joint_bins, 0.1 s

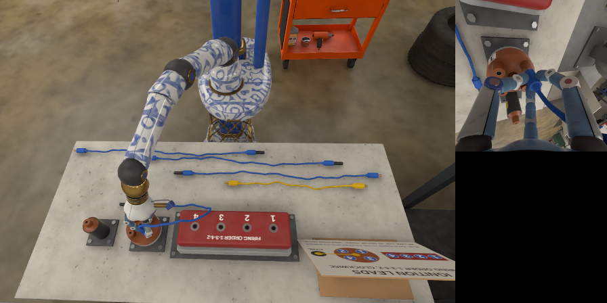R joints 24 60 12 46 -11 54 9, 735 -240 159, 33 -10 -94, 85 -40 34, 16, tips 0 -13 145, 17 8 146, -14 7 145. Torso joints 548. Base. Camera 965 66 1014, -52 -5 -85, -3 100 -3

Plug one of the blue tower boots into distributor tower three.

128 129 128 128 128 127 128 0 128 133 125 123 125 123 133 125 123 128 128 128 128
